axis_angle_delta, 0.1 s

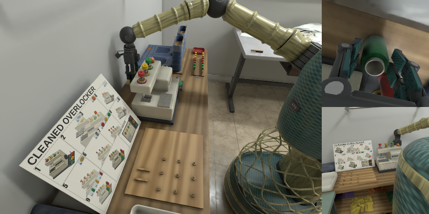R 965 -319 76, 0 0 -100, -16 -99 0, 59. Base. Camera 750 582 617, 4 -75 -66, -100 -5 0

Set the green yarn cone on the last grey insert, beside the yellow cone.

position: 0.0 0.0 0.0; rotation: -0.51 -0.62 -0.59 0.1; gripper: 4.3
base: 0.0 0.0 0.0
